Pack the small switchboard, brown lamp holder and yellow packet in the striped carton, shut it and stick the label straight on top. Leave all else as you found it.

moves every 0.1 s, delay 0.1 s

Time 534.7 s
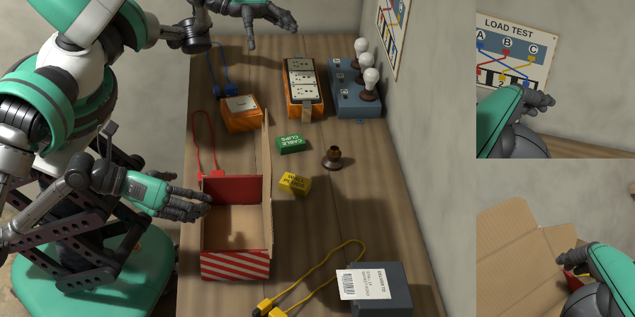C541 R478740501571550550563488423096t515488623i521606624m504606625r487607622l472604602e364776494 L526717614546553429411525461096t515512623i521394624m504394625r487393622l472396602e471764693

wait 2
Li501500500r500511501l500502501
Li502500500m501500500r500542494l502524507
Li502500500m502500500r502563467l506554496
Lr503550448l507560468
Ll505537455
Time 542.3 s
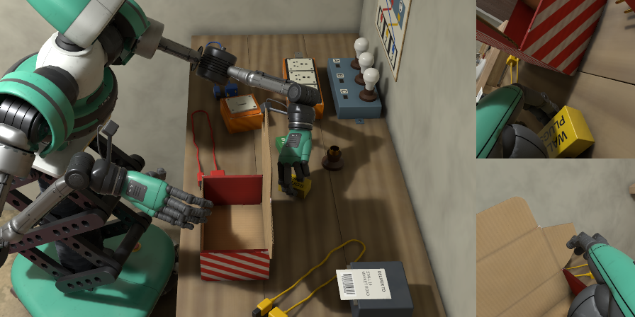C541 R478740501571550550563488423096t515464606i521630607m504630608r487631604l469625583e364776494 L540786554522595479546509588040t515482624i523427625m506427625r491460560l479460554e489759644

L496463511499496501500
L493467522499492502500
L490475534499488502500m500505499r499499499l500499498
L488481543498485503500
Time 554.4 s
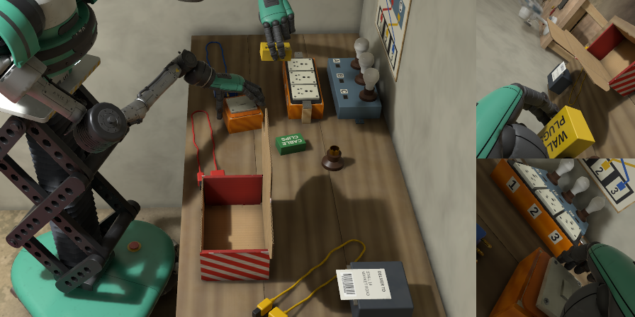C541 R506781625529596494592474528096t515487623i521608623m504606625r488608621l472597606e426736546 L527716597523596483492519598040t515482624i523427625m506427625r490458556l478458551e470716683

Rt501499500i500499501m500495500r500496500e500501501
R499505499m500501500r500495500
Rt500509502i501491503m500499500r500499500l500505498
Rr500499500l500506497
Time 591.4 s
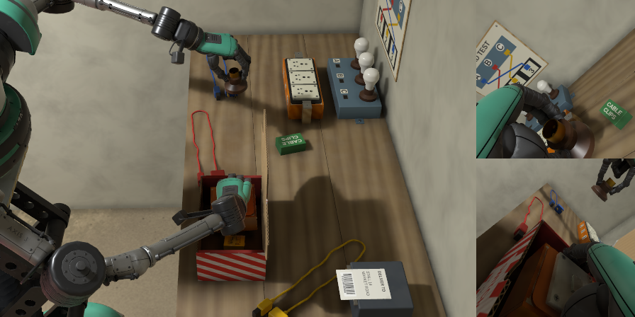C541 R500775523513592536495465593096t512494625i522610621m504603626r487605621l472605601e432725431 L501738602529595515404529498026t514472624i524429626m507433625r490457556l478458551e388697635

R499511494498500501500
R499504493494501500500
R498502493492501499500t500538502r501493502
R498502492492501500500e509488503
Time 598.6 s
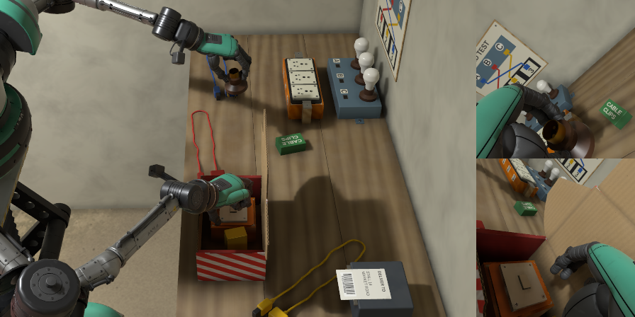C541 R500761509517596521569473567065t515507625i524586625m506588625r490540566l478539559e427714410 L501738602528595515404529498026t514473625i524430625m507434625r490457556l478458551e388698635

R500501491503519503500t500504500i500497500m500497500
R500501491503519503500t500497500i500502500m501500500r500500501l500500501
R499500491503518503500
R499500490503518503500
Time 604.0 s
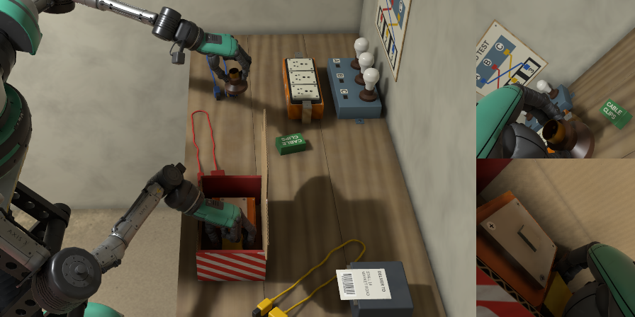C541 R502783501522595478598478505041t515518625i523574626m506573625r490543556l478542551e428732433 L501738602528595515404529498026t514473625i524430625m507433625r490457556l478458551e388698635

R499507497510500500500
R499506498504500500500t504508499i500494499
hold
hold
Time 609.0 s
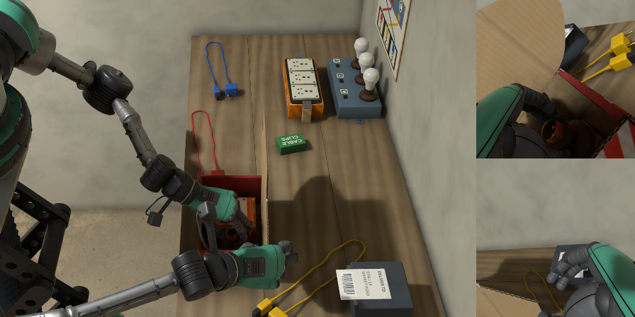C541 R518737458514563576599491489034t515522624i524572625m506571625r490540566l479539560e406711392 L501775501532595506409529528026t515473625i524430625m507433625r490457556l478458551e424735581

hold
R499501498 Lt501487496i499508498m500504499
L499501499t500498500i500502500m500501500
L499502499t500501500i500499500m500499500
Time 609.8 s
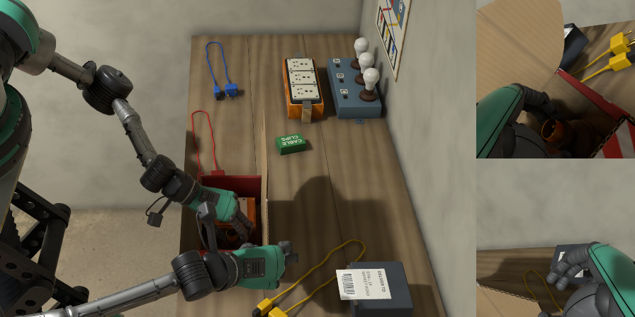C541 R518737458514563576599491489034t515522624i524572625m506571625r490540566l479539560e406711392 L501776501531595506408529528031t514475625i524427625m507431625r490457556l478458551e424735581

Lt501513500i499491500m500491500r500501504l500501503
L499500499t501509500r500502507l501502506
Lt500503500i500498500l500501504
Lt500499500i500502500r500500504l500500503
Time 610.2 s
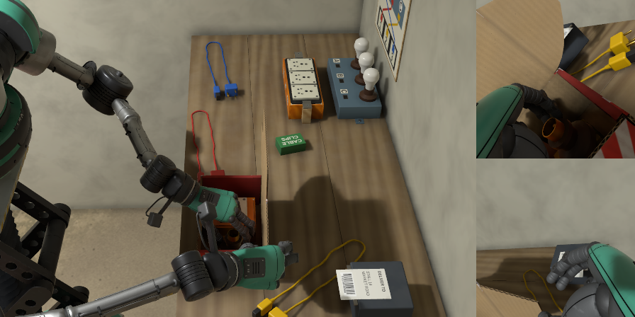C541 R518737458514563576599491489034t515522624i524572625m506571625r490540566l479539560e406711392 L501776501531595506408529528051t515486625i523418625m507422626r490458560l478460554e424735581

Li500503500r500500502l500500502
Lr500500502
hold
Lr500501501l501500501
Lr500501501
L499494499
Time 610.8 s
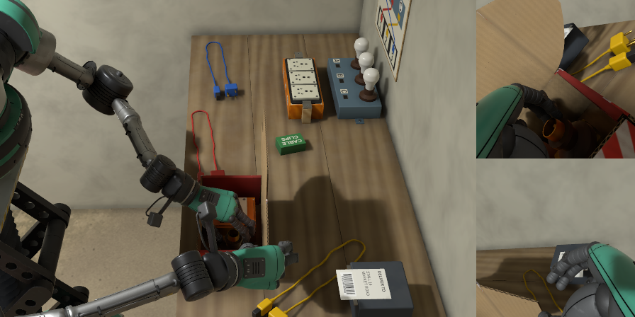C541 R518737458514563576599491489034t515522624i524572625m506571625r490540566l479539560e406711392 L501776501531595506409529528049t515485625i523421625m507421626r490459565l478460558e424735581

L499477499l500501501
L499462500
L498457503499500500500e509485510
L496462512498499501500t500498500i500501500m500501500
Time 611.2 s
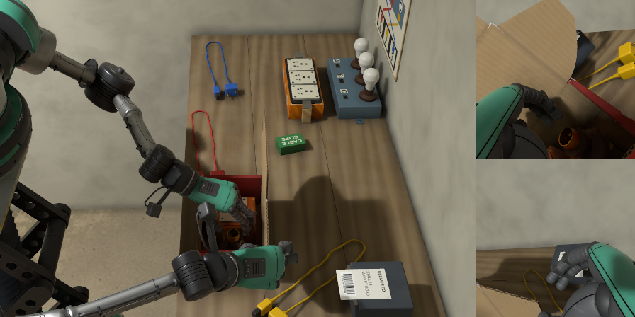C541 R518737458514563576599491489034t515522624i524572625m506571625r490540566l479539560e406711392 L501767501532595505409529528049t515485625i523421625m507421626r490460566l479461560e426733581

L493475530495498503500t500494499i500503500m500503499r500500499l500500499
L490487546492497505500t500500499i500501500m500501500r500500501l501500500
L489494553491497506500t499500500i500502500m500501500r500500501
L488496553490497506500t500500501i500501500e471488552
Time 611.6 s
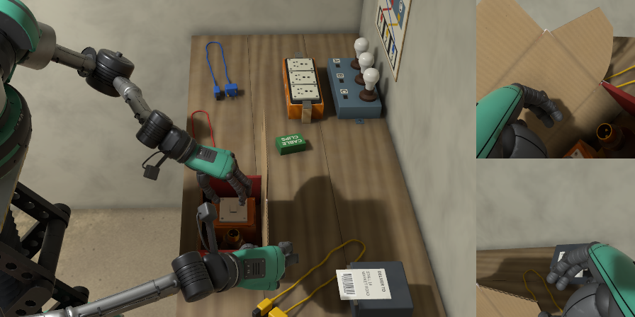C541 R518737458514563576599491489034t515522624i524572625m506571625r490540566l479539560e406711392 L498754513528596499407527524044t515482624i523423625m507423625r490460565l479461559e423729594

L488497553490496506500t500494500i500503500m500503500r500500499l500500499
L489497552491496506500t500499500i500501500m500501500r499500500l499500500
L489497552491497506500t500495499i500504499m500503499r500500499l500500499
L489496553491497506500t500501500i500501500m500501500r500500501l500500501
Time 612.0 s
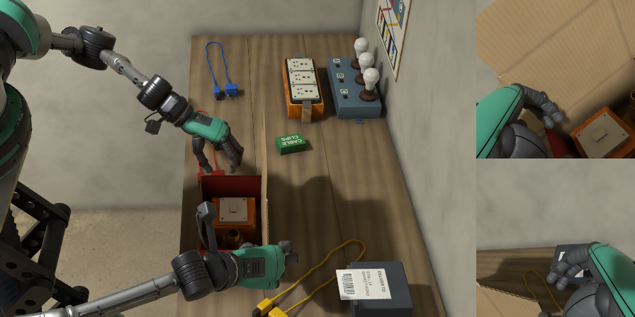C541 R518737458514563576599491489034t515522624i524572625m506571625r490540566l479539560e406711392 L493752536520597486404522515040t515480624i523425626m507425625r490460566l479461559e410724614

L488496553491496505500t500497500i500501500m500501500r500499500l501500500
L488497553490496506500t500501500e463460532
L490497553490497506500t500497500i500502500m500501500
L495495551489496506500t500492498i500504499m500504499r500500498l500499498
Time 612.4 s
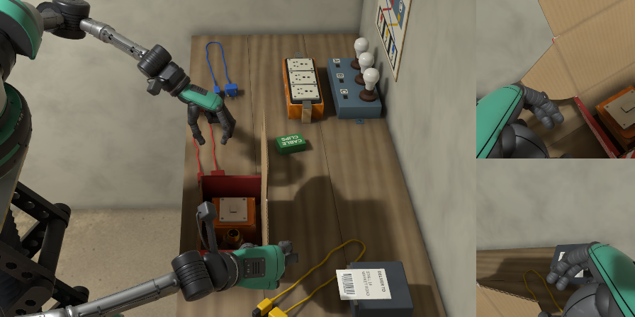C541 R518737458514563576599491489034t515522624i524572625m506571625r490540566l479539560e406711392 L489751556514596475402517508038t515479624i523426625m507426625r490460566l479461560e394710630

L504493543486496505500t500499500i500502500m500502500r500501500l500499500
L516491530483496504500t500497500i500501500m500502500
L528489512482496502500t500504501i500499501m500500501r500500501l500501501
L537488496482497500500
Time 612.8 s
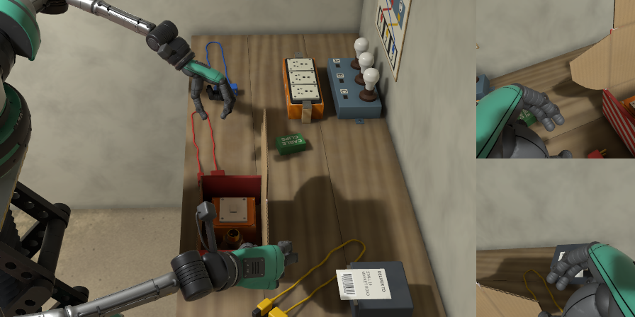C541 R518737458514563576599491489034t515522624i524572625m506571625r490540566l479539560e406711392 L489748576509590458401510500031t515475624i523429625m506428625r490460565l479460559e385698635

L542489485482497499500
L544488479483497499500i500501500
L544488476483497499500
L537490478486498498500
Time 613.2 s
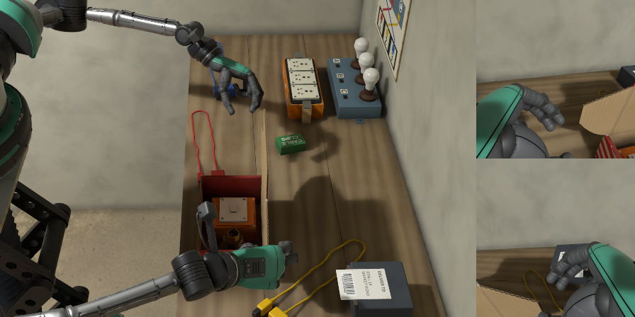C541 R518737458514564576599491489034t515522624i524572625m506571625r490540566l479539560e406711392 L509741572511573433401509493034t515477624i523428626m507428625r490460566l479461559e397710629

L519495487493499499500
L504499495
L498500498500499499500
hold
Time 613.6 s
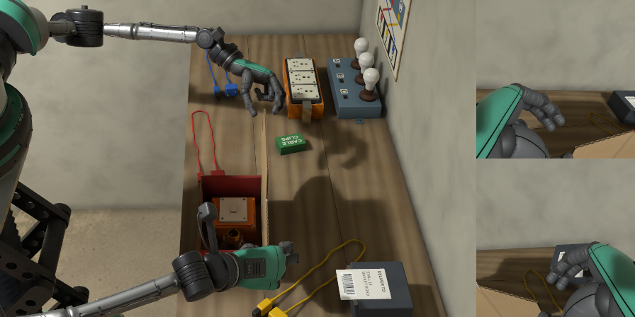C541 R518737458514563576599491489034t515522624i524572625m506571625r490540566l479539560e406711392 L519738567513564424401508490034t515478624i523429626m507428625r490460566l479461559e406716622

hold
hold
R500507505t500501500i500499500m500499500 L498505492t500498500i500503500m500502500
R500513512t500507500i500493500m500493500 L498510485t500493500i500508500m500508500
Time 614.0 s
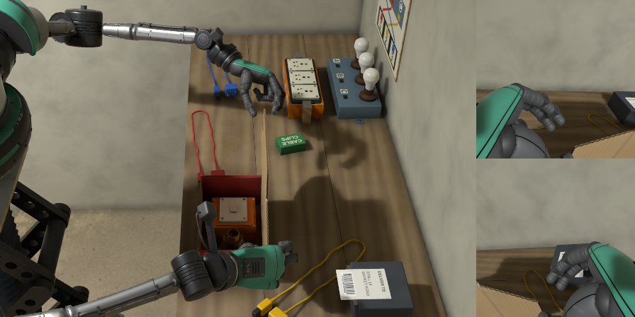C541 R518737458514563576599491489034t515522624i524572625m506571625r490540566l479539560e406711392 L519738567514563424401509489034t515478624i523429626m507428625r490460566l479461559e405716622

R500515515500499500500t500511500i500489500m500489500 L498512482t500489500i500506500m500511500e505504495
R500515515t500504500i500499500m500498500r500500499l500500499e512506510 L497512482t500496500i500506500m500506500
R500515515i500499500m500499500r500499500l499500500 L498512483t500496500i500506500m500506500
R500514514t500503500i500495500m500495500r500500501 L497511484t500497500i500506500m500506500
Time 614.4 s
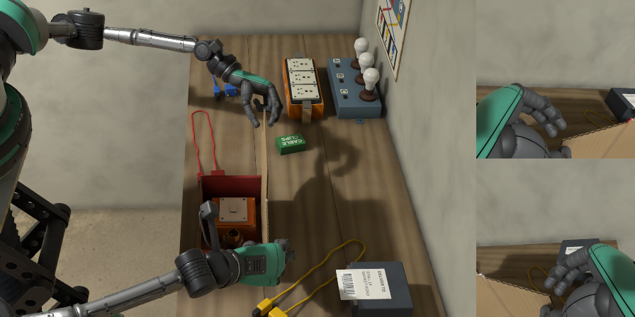C541 R519742464513564576599491490018t515530624i524564625m506563625r490540566l479539559e408713395 L519743561514563424401509489017t515469624i523436626m507438626r490460566l479461559e406717621

R499509508t500504500i500495500m500495500r500500501 L497507489t500496500i500507500
R499503502t500504500i500494500m500495500l501500500 L498502495t500496500i500507500m500506500
Rt500504500i500495500m500495500 Lt500495500i500507500m500506500
Rt500504500i500495500m500495500 Lt500495500i500505499m500505499
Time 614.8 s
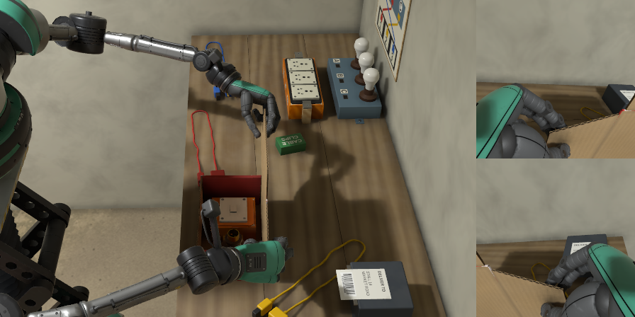C541 R519746469513564576599491490012t515533624i524560626m506559625r490540567l478539560e410715396 L518746557514564424401509489007t515466624i524444626m507444626r490460566l479461559e407719619

Rt500504500i500494500m500495500 Lt500495500
Rt500505500i500494500m500495500 Lt500497499i500504499m500502499
Rt500505500m500496500 Lt501493497i499506498m499504498r500500498l500499499
Rt500502499i499498499m500499499 Lt501489495i498508497m499506497r500500497l501500497
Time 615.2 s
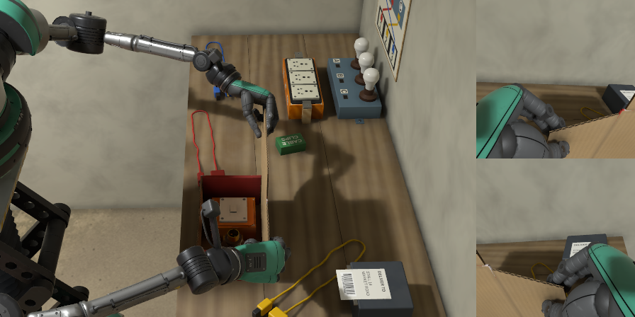C541 R519746469513564576599491490001t515537625i524553626m506553626r490540567l479539560e410715396 L518746557514563424401509489000t515463625i524448626m507448626r490460566l479461559e407719619

Rt500506497i499497498m500497497r500500498l500500499 Lt501488496r500500497l501499497
Rt501511496i498495498m499495497r500500497l500500497 Lr500500497
Rr500500497 Lr500500497l501500498
Rt501511496i499495498r500500497l501500497 L498498498r500500497l500500498
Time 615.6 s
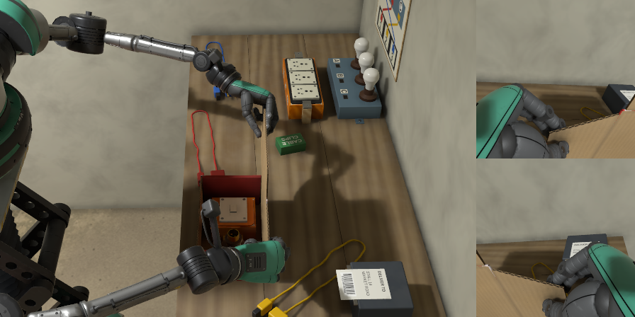C541 R519746469513564576599491490000t515538624i524552625m506552625r490540565l479539558e410715396 L518746557514563424401509489000t515463624i524449626m506449625r490460562l479460556e407719619

Rr500500497 Lr500500497l500500498
Rr500500497l501501498
Rr500500497l500500498 Lr500499497l500499498
hold
R495501498500503501500r500501497l500500498 L494500499500496501500
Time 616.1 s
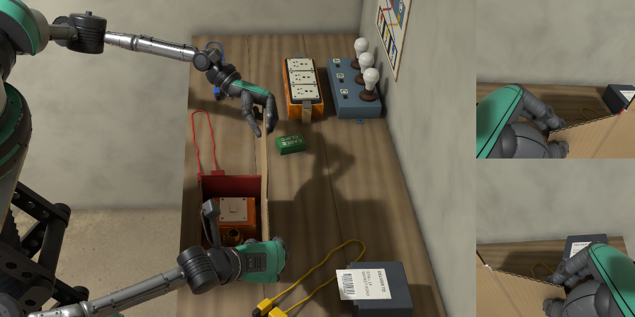C541 R519746469513564576599491490000t515538624i524552625m506552625r490540560l479540554e410715396 L518746556514563424401509489000t515463624i524449626m506449625r490460559l479460553e407719619

R488501498501509502500 L488500498498489503500r500499499l500499498
R482501500502513503500 L483501497497485504500
R480501502503516504500t501510497m500495497r499501498l500501499 L480501494496484504500
R482501504504518504500 L481500492496483503500t502488496r499499499
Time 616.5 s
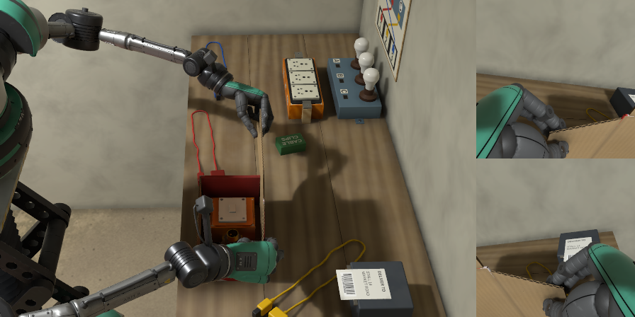C541 R516746469520563575598494479000t515538624i524552625m506553625r490541558l479540552e406714394 L515746556522562425403505476000t515463624i524450625m506448625r490459557l478459551e403718622

R483501506505518503500 L483500490496483503500
R484501510506517502500m500493497r500502499l500501499 L484501487495483503500
R484500512506517502500 L485501485494483502500
R485500514506518502500 L485501483494483502500t505490497m499507497r500499500e495523485
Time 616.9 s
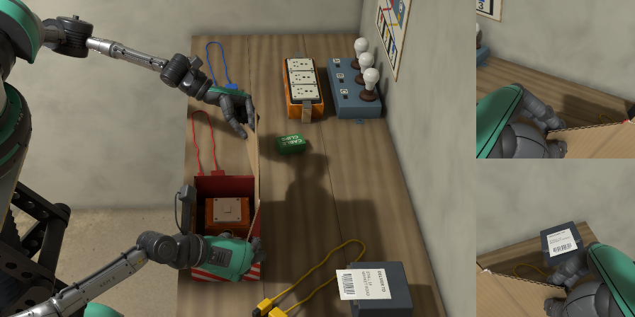C541 R509746470536560571589501454000t514539624i524552625m506553625r490542556l478541551e400720394 L509746555538560429412499452000t513462624i524449625m506448625r490458556l478458551e396724622

R486501514505518501500t502510497i498494498m499495498 L487501483495483502500
R487501514505517501500e506528526 L488501483495483501500
R489501515506517500500m499497499e508528529 L489501482494483500500
R490501516506517500500e509529534 L490501481495484500500t503488496i497508497m500504498
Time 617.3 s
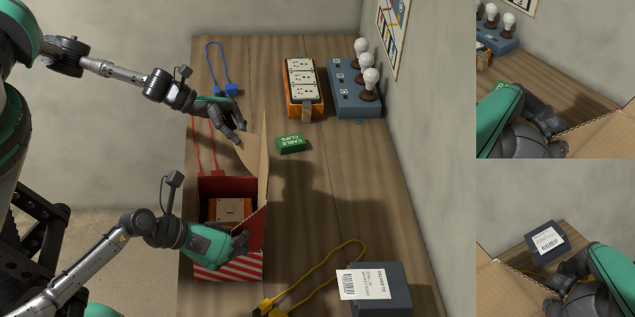C541 R505746475551557565576506435000t515538624i524553626m506551624r490543556l478542551e398731401 L505746550552556436425494434000t515463624i525449626m506449625r490457556l478458551e394735614

R491502517505517500500e510529538 L492501480495484500500
R493502518505517499500e512526541 L494501480495484499500
R494502519505517499500 L495502479495484499500
R495501520505513499500 L496502478496487499500
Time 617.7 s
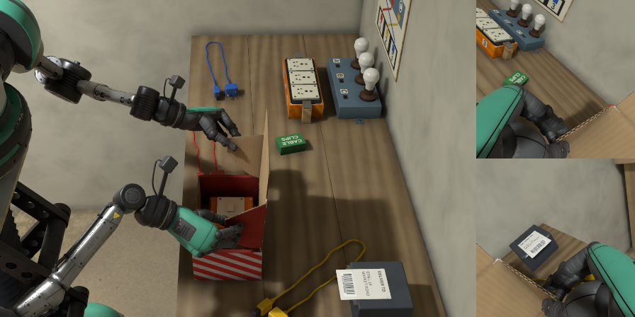C541 R502746480567552553556511418000t516538624i524554626m506552625r490543556l478542551e400741413 L502746545568551447444488418000t516463624i524447626m506449625r490457556l478458551e395745601

R498501520504508499500 L498501478497492499500
R495505516502504497500 L496504481498497498500
R488511510502500494500t498511496 L489510487499500495500t499487496i497512496
R483516505502498492500 L484516491499502493500
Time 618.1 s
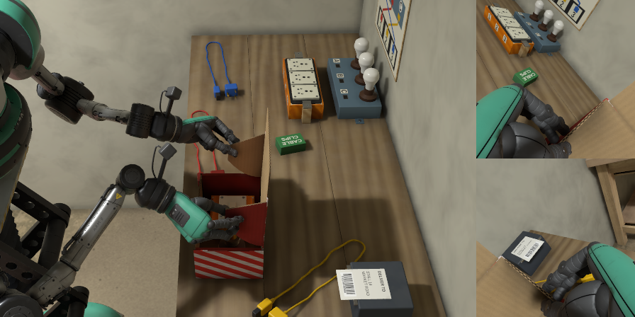C541 R501746487578547541539514409004t517537624i524557627m506556626r490543556l478542551e402747425 L501746539579546459461486409005t517465625i524445627m506446626r490457556l478458551e397750590

R482519504501497492500 L483518492499503492500e481501513
R484520503501497492500t499510497m500490495 L485519494499503492500
R486521501501497493500e490501496 L488521496500503493500
R488521498500496495500e492498493 L490521499501504494500
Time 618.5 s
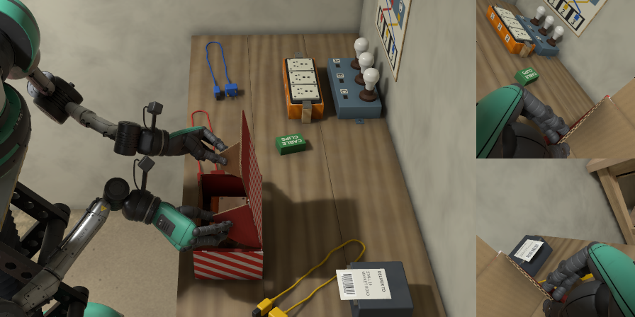C541 R495752487584536541540509409005t514537624i525558627m506557627r490543556l478542551e394749422 L495751538584536459460491409005t515465625i524444627m506445627r490457556l478458551e388751593

R490520494499494496500e490498491 L491520503501506496500
R493516493499494497500t502510497i497488495e490499494 L494516503502506498500
R496511497 L497510500
R498506500 Lt504487496
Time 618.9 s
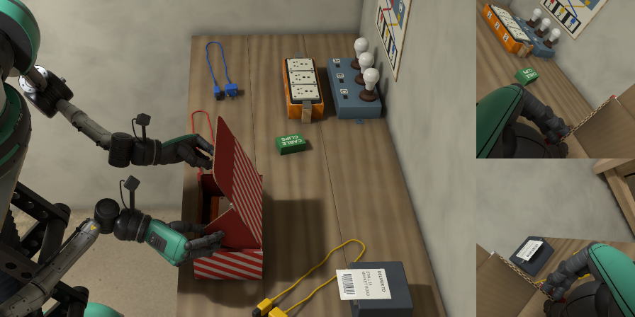C541 R492757485585529544545504411003t513537624i525556627m507555626r490543556l478542551e389748417 L492757540585529456455496411003t513464624i524446627m506447626r490457556l478458551e382750598

hold
Rt503510497
R498506501500499501500 L499506497500502501500
R497510501500499499500e497505508 L498509497500502499500
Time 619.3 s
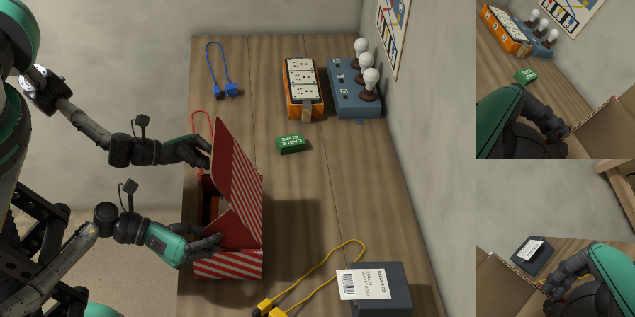C541 R492758484585529545546504411003t514537624i525555626m507555626r490543556l478542551e388747417 L492757541585529456455496411003t514464624i524446627m506447626r490457556l478458551e382750599

R497510501t501505498i499495498m499496498e496506509 L497511496
R498508501500499500500t499500500i500501500m500500501 L498508496500501500500
Rt499499500m500501500
Rt500499500i500501500m500502500 Lt504488496i497513495
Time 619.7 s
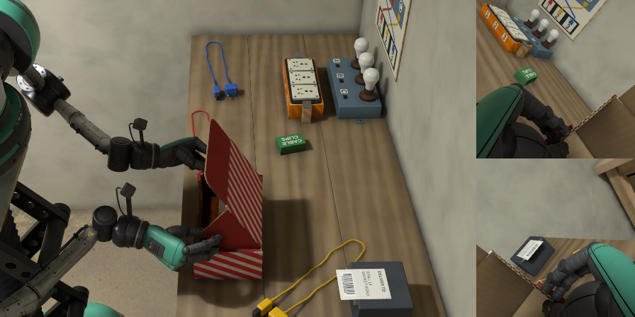C541 R491760485585527545546503411004t515537624i525556626m507555626r490543556l478542551e386749418 L491759541586526456455497411002t514463624i524446627m506447626r490457556l478458551e381750599

Rt500498500i500502500m500503500
Rt500497500i499502500m500503500
Rt500492500i499510499m500509499r500499504l500499503
Rt500487500i499514499m500513499
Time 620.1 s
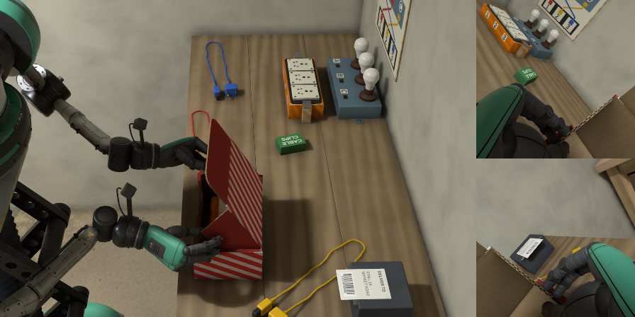C541 R491760485585527545546503411011t514534624i525560626m507559626r490543556l478542551e386749418 L491759541586526456455497411002t516464624i525446627m506447626r490457556l478458551e381750599

R499501498t500487500i499517498m500513500r500498507l501498506
Rt500493500i499512498
Ri500502500r500501503l500500503
Ri500497501m499501500r500500502l500500502
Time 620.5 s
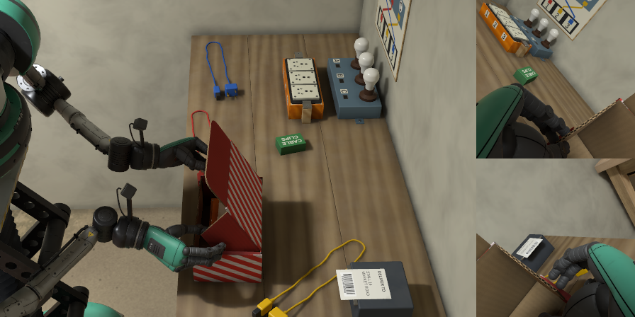C541 R491760485585528545546503411039t514521624i523578624m507573626r490541563l479539557e386749418 L491759540585526455454497411001t516463624i524447626m506448626r490457556l478458551e381750599

R491496499i500496501r500500502
R475486501500502502500
R467478506498502503500i500499500r500499501l501500501
R470472513494501503500r500499501 L499504497
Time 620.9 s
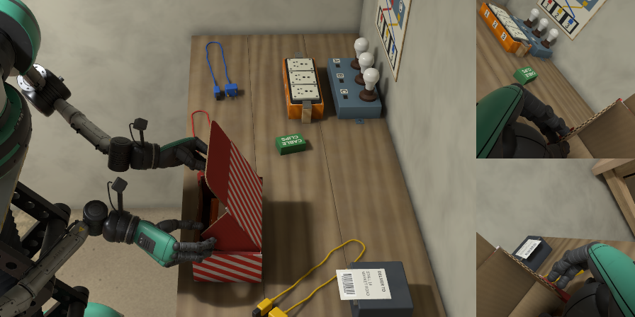C541 R484756486585530544545504411038t514521624i523574625m506574626r490541565l478539559e383749417 L491759540585526455454497411001t516463624i524447626m506448626r490457556l478458551e381750599

R478468520490498503500i500499500e512509520
R486466527486495504500m500499499e523509527 Lt501488497
R491466531483494504500e529510534
R493465532483494503500e532508540
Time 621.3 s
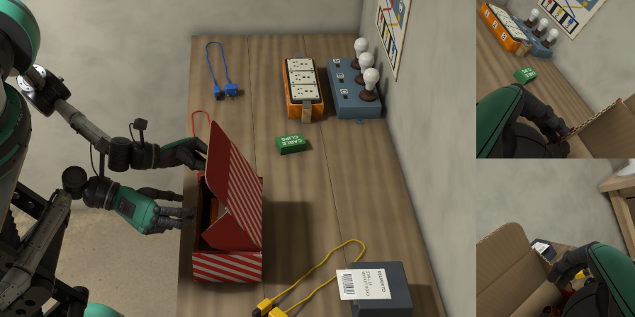C541 R476743496581542541549491413037t514521624i523573625m506573625r490540566l479539559e385751423 L491759540585526455454497411001t516463624i524447626m506448626r490457556l478458551e381750599

R493466531483493503500e533505541
R493467529483493503500e534500540
R495471526483493503500
R497474522483492503500
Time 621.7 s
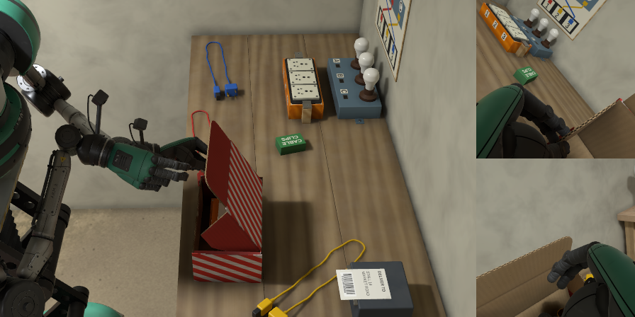C541 R473728509575556536557472423037t514521624i523573625m506573625r490540566l479539559e398753437 L491759540585526455454497411001t516463625i524447626m506448626r490457556l478458551e381750599

R499477517484491502500t501502500
R500480513484491501500t501507499i500497500m500498500r500500498l500500499
R502484508484490501500t501502500i500499500m501500500r499500500l500499500e524488510
R504487504485489500500t500498500r500500501l500500501e522487502
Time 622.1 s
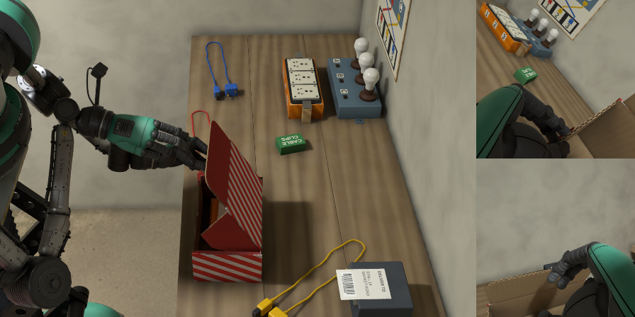C541 R473719517569566530567457440032t515525624i523571625m506572625r490540565l479539559e409750447 L491759540585526455454497411001t516463625i524447626m506448626r490457556l478458551e381750599

R506491499486489499500r500500501l500500501
R507494496486489499500i500501500
R509496493486488499500
R510497491486488499500
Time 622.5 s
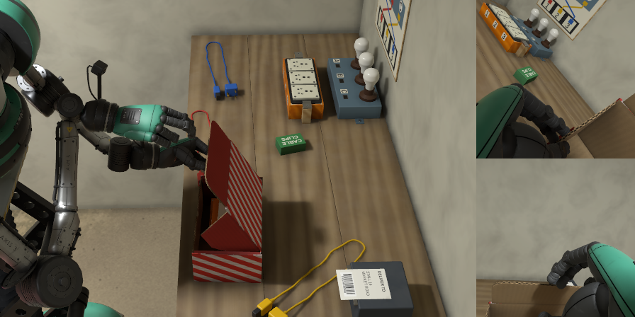C541 R476715517565572525575446463036t515521624i523572625m507573625r490540566l479539560e416746444 L491759540585526455454497411001t516463625i524447626m506448626r490457556l478458551e381750599

R509498490486488499500m499499500
R509499490486488498500
R510499490486488498500 Lt500488496
R510498490487488499500e510484480
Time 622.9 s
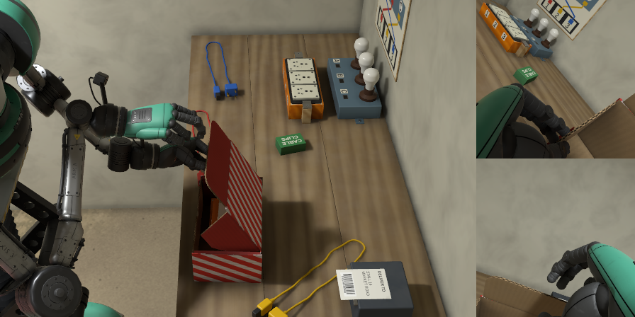C541 R480714513562576520578439489036t515521624i523572625m506572625r490540566l479539560e418741434 L491759540585526455454497411001t516463625i524447626m506448626r490457556l478458551e381750599

R509498490487488499500
R509499490486488499500
R507499492489490499500
R503500495
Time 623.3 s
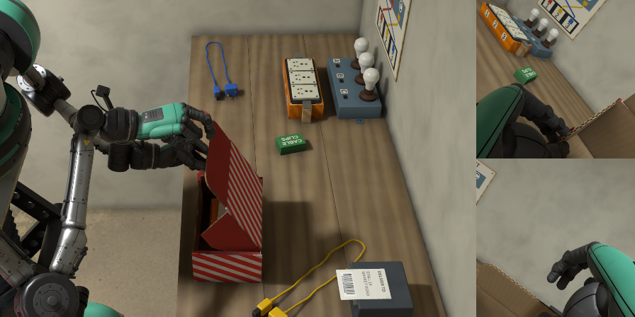C541 R484713510560579515578438513036t515521624i523572625m506572625r490540566l479539560e421735424 L491759540585526455454497411001t516463624i524447626m506448626r490457556l478458551e381750599

hold
hold
R502508497t500502500i500498500m500498500
R506514495t500507500i500493500m500493500
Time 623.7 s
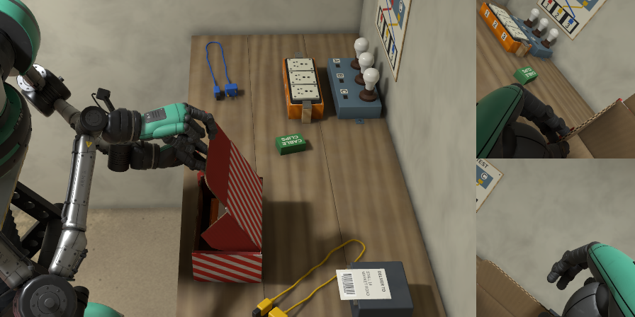C541 R485713509560579515577439519036t515521624i523572625m506572625r490540566l479539560e421733422 L491759540585526455454497411001t515463624i524447626m506448626r490457556l478458551e381750599

R508517494500499500500t500511500i500489500m500489500
R508517493t500502500i500499500m501500500
R508517493t501509498i500496499m500496499r500500498l500500498
R507516494t500502500i500496500m500496500r500501500l501500500
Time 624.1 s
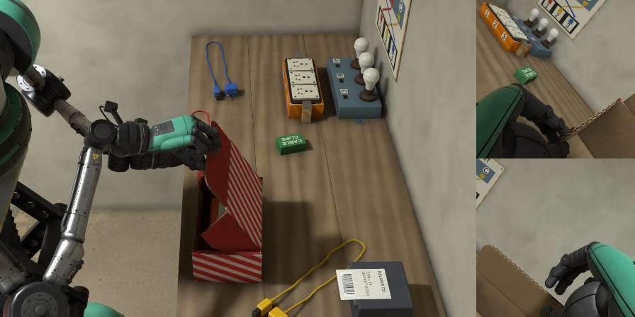C541 R488719508559579515576439520020t515529624i524564625m506564625r490540566l479539560e417734419 L491759540585526455454497411001t515463624i524447626m506448626r490457556l478458551e381750599

R504510496i500496500m500496500r500500501
Rt499500501i500497500m500496500r500500501l500500501
Rt500502500i500496500m500496500
Rt500504500
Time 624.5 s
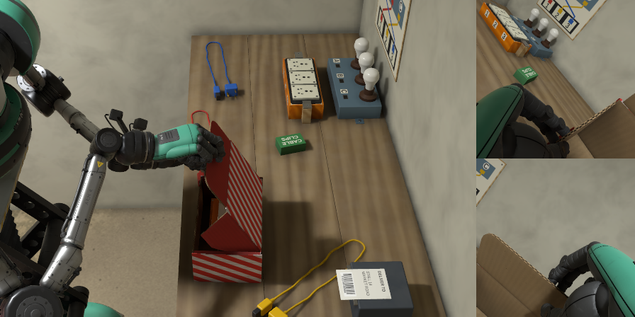C541 R490723506559579515576439520013t515532624i524561625m506560625r490540566l479539560e415735417 L491759540585526455454497411001t515463624i524447626m506448626r490457556l478458551e381750599

Rt500504500i500496500m500496500
R499501499501499499500t500503500i500495500m500496500
R497503498502500493500t500504500i500501500m500496500
R495504498504500487500t500504500i500502500m500496500
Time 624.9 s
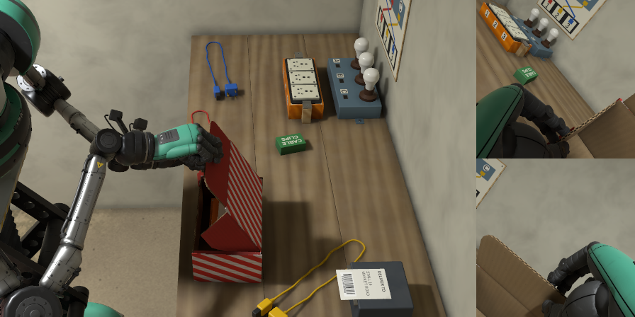C541 R490723506561578516575437520004t515536624i524556626m506555625r490540566l478539560e415735417 L491759540585527455454497411001t515463624i524447626m506448626r490457556l478458551e381750599

R493504498505500484500t500504500m500496500e485509497
R493505498505500483500t500504500m500501500e485509498
R494505498505500483500t500504499i499497499m500498499
R493506499505500483500t501513495i499492497m499492496r500500497l501500498
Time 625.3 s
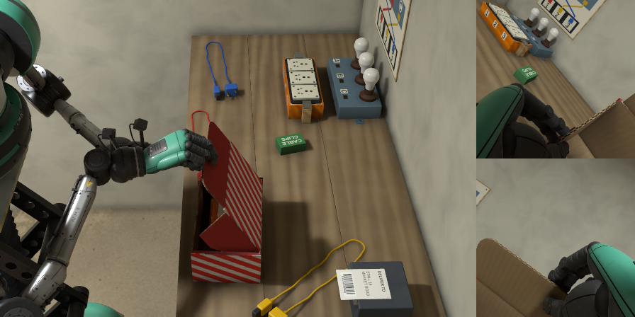C541 R489724506577560520558420515002t515540625i524559626m506554626r490540566l478539560e407738413 L491759540585527455454497411001t515463624i524447626m506448626r490457556l478458551e381750599

R489512499505500483500t502521490i498487495m499487493
R485520499505500483500t503523489i498487495m499487493r500500497l501500497
R485525499504500485500m499487493r500500497
R489527499503500487500t502520491r500500497l501500497
